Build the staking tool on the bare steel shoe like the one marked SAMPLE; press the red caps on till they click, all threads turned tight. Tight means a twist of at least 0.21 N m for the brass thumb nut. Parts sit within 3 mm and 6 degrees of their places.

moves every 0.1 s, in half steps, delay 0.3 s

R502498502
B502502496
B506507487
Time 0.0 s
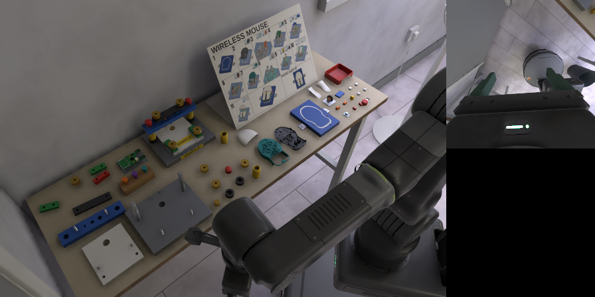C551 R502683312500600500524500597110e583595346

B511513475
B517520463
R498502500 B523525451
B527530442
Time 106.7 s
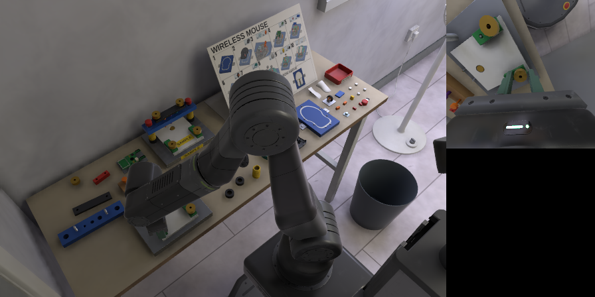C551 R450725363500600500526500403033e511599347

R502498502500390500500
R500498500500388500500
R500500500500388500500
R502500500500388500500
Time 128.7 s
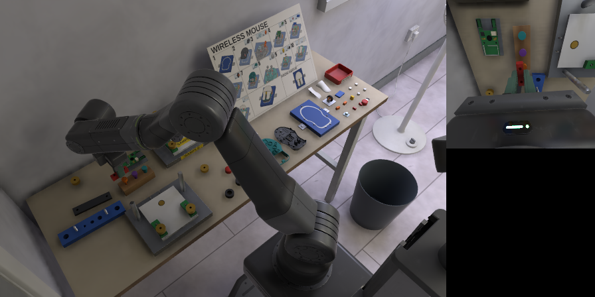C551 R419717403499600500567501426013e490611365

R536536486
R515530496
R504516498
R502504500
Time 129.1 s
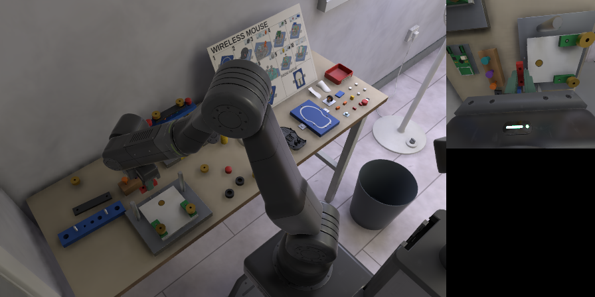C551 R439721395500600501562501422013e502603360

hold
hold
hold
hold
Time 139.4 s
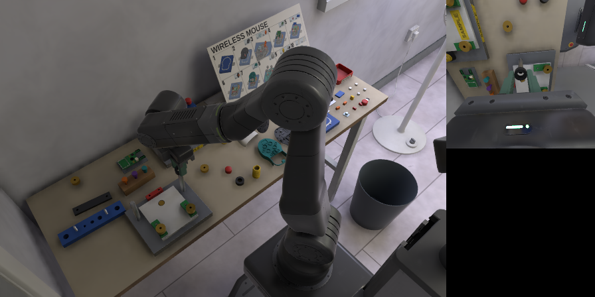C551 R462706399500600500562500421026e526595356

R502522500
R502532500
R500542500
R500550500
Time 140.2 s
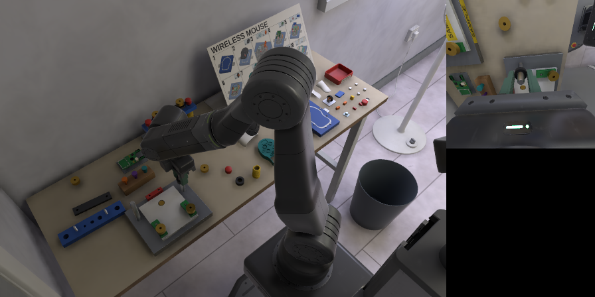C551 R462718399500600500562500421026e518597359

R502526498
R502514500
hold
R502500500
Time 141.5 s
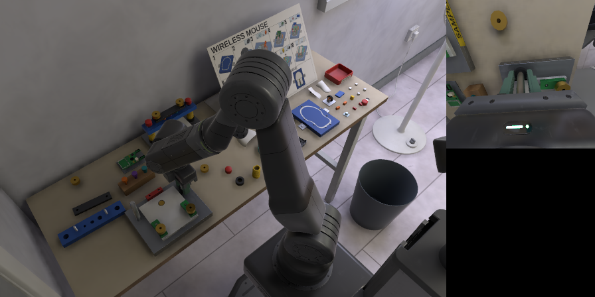C551 R462730399500600500562500421026e510600363

hold
hold
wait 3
R502490500
R502474500
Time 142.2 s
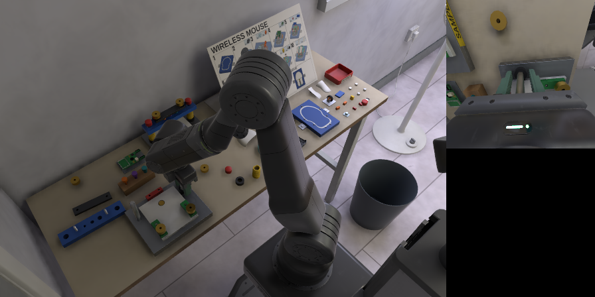C551 R462730399500600500562500421036e509600363

R512462505500500502508
R525458513
R548462519
R576472526
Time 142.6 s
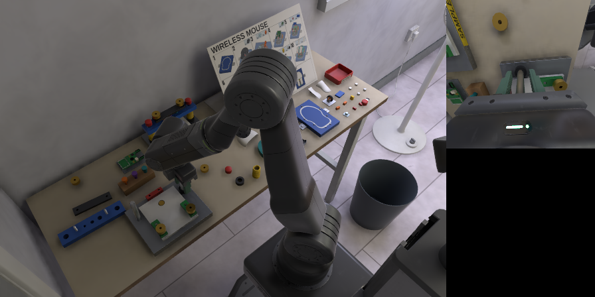C551 R463727399500600500562500421036e511600362

R598482527
R610492522
R613502516500500498500
R607510514
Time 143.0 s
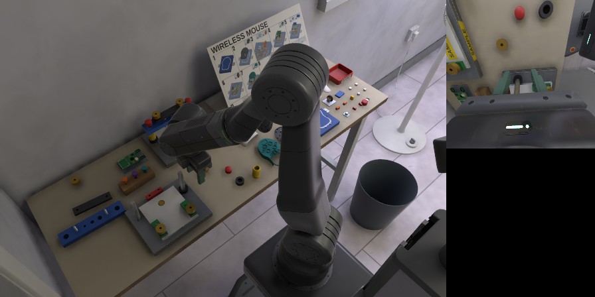C551 R475719404499600500562501421044e523596360

R589520512
R565530509
R538534506
R516530502
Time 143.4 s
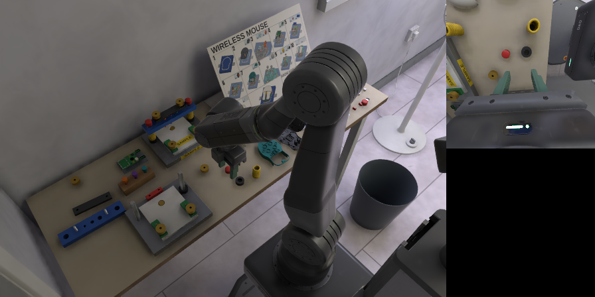C551 R499720407499600500562500421044e535594357

R506522499
hold
hold
hold
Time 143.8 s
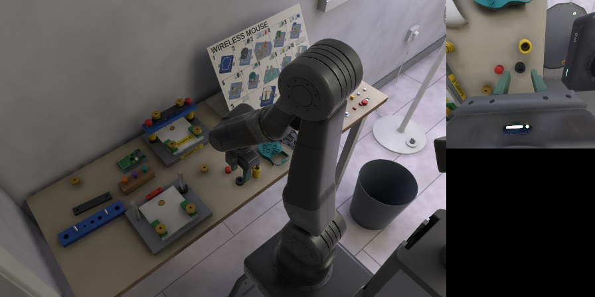C551 R506727408500600500562500421044e534594360

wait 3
R500500500
R498500502
hold
hold
R500500498
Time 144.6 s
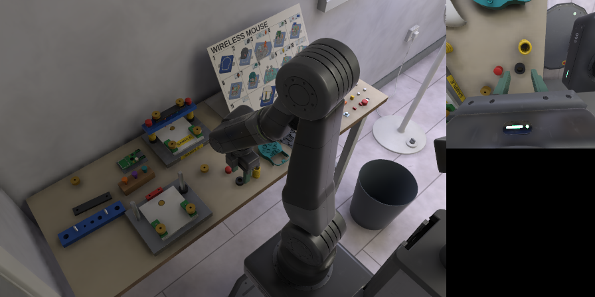C551 R506728408500600500562500421044e533594361

hold
R500502500
R502508500
R502516500
R500524500
R500530498
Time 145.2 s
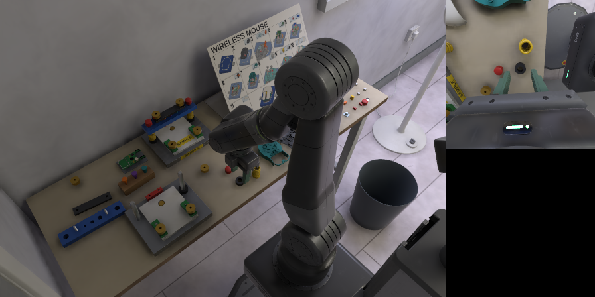C551 R506728408500600500562500421044e532594361

R500526498
R502516500
hold
R500500500
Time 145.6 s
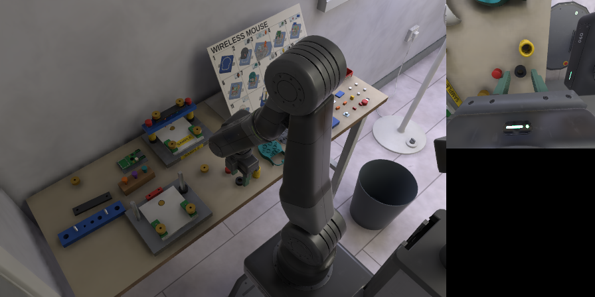C551 R506732408500600500562500421044e528596365

hold
R500500500500500500460
R500500500500500500460
R500500500500500500460
hold
R502500498500500500474
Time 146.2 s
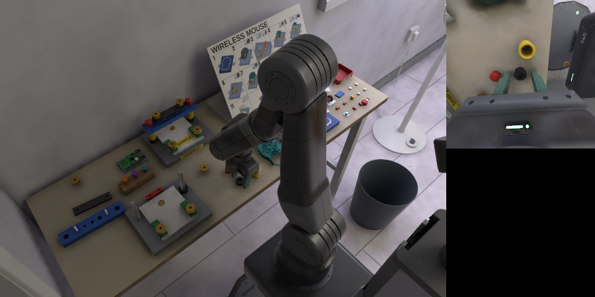C551 R506735408500600500562500421044e526596367

hold
hold
R500500500
hold
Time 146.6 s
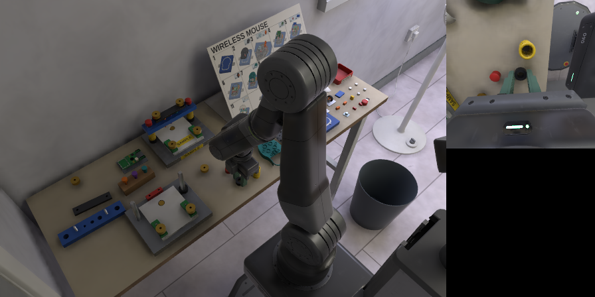C551 R506735408500600500562500421026e526596367

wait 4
R500482500
R498460498
R491436493
R477422487
R454424479
R433436469
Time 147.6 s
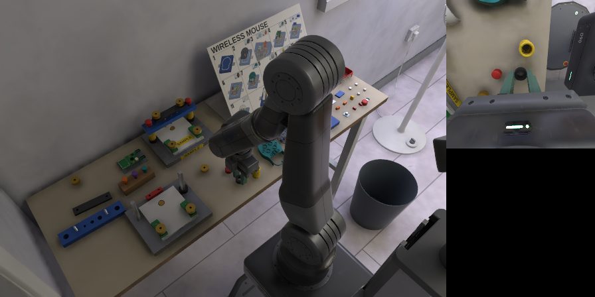C551 R506731408500600500562500421026e530595364

R412450460
R400460455
R394468452
R393470450
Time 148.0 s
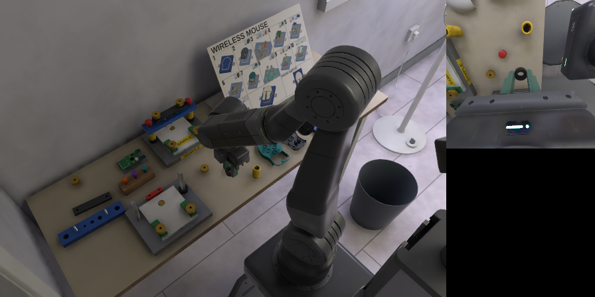C551 R496715404500600500562500421026e540593353

R391468450
R391468450
R391472452
R392476452
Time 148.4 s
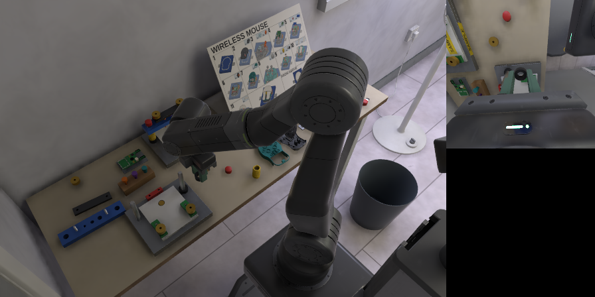C551 R474707394501600501562500421026e535593352

R396484453
R404494455
R425510466
R450522479
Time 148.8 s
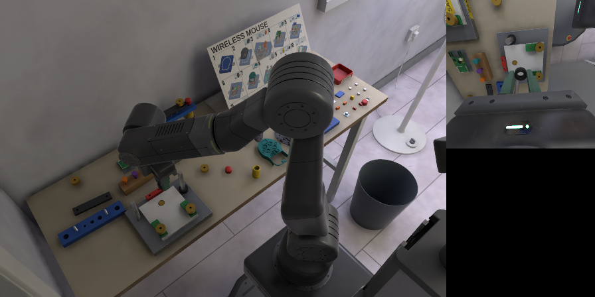C551 R453701384501600500562500421026e523595352

R475526489
R492526495
R500514500
R502504500
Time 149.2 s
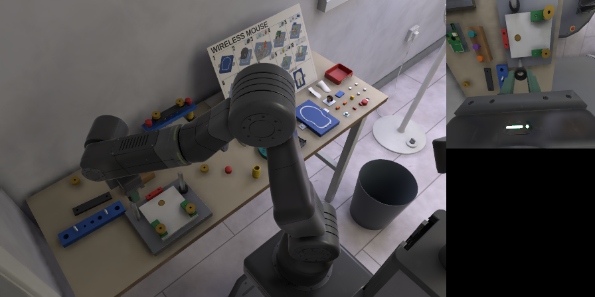C551 R434702376501600500562500421026e510599351

hold
hold
hold
hold
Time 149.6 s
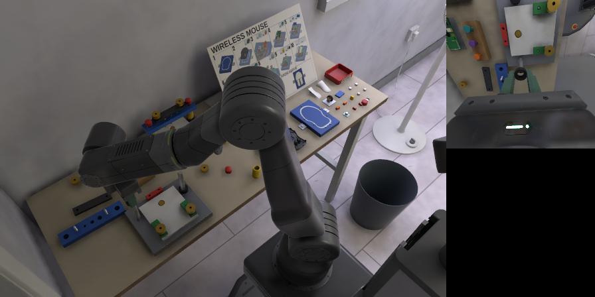C551 R432706375500600500562500421026e508600351

R504498502
hold
R504498500
hold
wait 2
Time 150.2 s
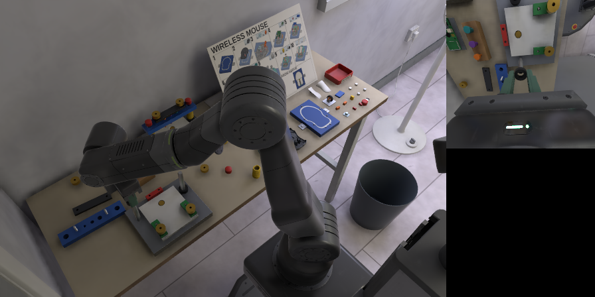C551 R432706375500600500562500421026e508600351

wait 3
R502504500
R502508500
R502512500
R502514500
R502520500
R502530500
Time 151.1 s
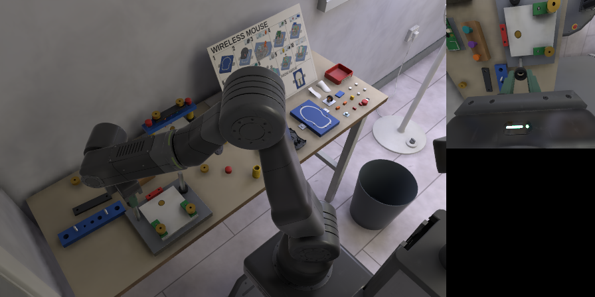C551 R432707375500600500562500421026e508600351

R502542500
R502550500
R502552500
R502552500
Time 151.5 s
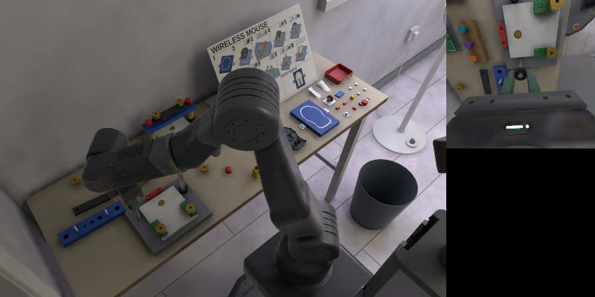C551 R432712375500600500562500421026e505601352

R502546500
R502538500
R502526500
R502516500
